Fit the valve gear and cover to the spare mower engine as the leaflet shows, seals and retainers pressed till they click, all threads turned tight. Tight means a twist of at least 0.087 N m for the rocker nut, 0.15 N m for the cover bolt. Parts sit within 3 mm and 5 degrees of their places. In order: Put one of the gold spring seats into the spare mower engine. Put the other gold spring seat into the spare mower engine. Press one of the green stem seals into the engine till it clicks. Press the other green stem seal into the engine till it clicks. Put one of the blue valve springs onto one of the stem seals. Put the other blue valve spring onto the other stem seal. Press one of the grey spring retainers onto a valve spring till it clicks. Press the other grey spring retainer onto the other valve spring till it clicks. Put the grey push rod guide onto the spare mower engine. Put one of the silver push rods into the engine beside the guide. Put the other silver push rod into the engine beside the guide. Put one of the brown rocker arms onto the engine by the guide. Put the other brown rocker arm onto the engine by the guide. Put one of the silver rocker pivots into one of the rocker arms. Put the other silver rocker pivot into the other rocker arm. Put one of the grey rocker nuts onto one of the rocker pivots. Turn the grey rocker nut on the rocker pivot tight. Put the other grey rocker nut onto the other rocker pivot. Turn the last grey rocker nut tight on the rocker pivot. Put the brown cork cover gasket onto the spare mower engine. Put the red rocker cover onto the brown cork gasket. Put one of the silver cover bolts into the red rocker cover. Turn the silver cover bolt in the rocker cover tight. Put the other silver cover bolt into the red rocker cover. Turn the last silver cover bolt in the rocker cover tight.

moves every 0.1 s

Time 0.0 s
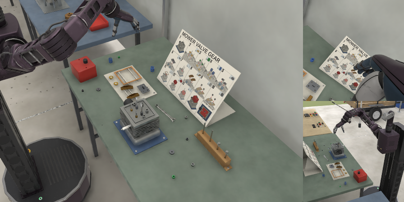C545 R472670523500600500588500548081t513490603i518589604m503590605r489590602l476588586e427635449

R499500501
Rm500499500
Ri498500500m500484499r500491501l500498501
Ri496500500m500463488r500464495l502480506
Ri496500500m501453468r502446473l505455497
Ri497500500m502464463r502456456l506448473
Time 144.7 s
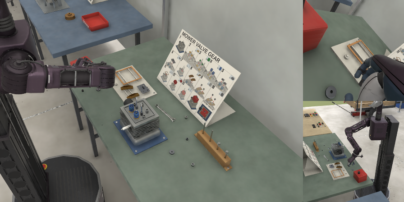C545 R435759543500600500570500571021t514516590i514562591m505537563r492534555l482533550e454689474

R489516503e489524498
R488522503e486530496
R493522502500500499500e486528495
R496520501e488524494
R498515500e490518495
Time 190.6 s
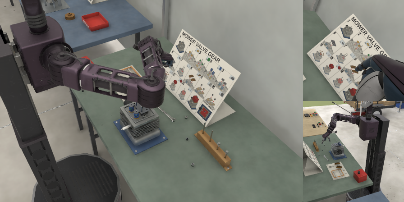C545 R513709512502600501570498572061t512489603i513589604m505536562r491534556l482533550e500664427

hold
hold
hold
hold
hold
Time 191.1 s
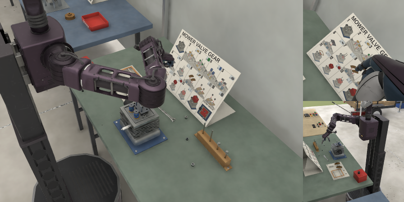C545 R513710512502600501570498572061t512489603i513589604m505536562r491534556l482533550e501664427

R506500494500499500500t500502501i500496501
R513502485500498500500t500509500i499488497
R523505473501497500500t500511496i500484490
R531509464501495499500t500512494i500486487
R536512459501494499500i501490490
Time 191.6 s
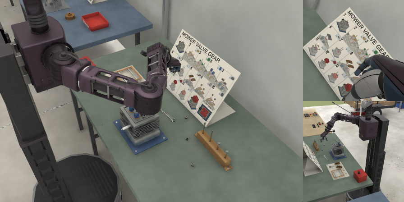C545 R522711503502600501566497575039t511502602i513571596m505536562r491534556l482533550e497665418

R539513457501494499500i501490496
R539514457501494499500t500497491i501490499
R540516456501494499500t500502487i501489500
R540517456501494499500t501509491i501495500
R539517457502494499500t501511494i501496500
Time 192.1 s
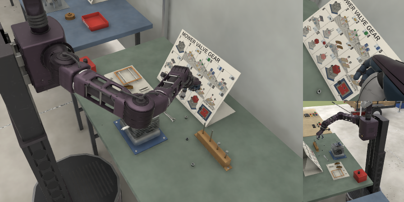C545 R542719482503600504558495581025t513509593i514557592m505536562r491534556l482533550e490666407

R539518458502494499500t501511498i500498500
R537519459501494499500t501510500i500499500e502507504
R532518465501495498500t500500499i500497499m500500499r500500499
R525517472500495498500t500500499i500499500m500501500
R517516481500496499500t500502500m500501500
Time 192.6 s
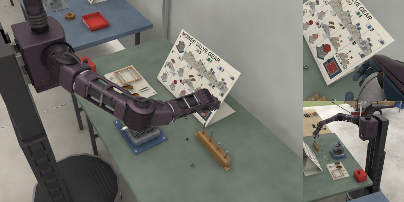C545 R559728463504600507551492586015t514518590i515554591m505536562r491534555l482533550e491670408

R510513489t500503500m500500501
R504508495t500504500
Rt500501499i500498499
Rt501503499i501496498m500500498r500500499l500500499
Rt500501500i500499500m500500499r501500500l500499500
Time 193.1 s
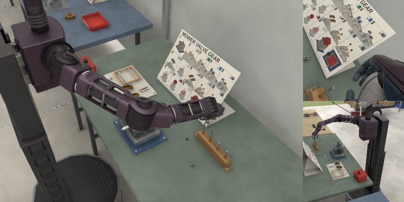C545 R562732460503600507549492587010t514523590i515553591m505536562r491534555l482533550e492673411

Ri500502501m500500501
R497504503t500500501m500500501r500500501l500500501
R494512507
R492520509500499500500
R493524508
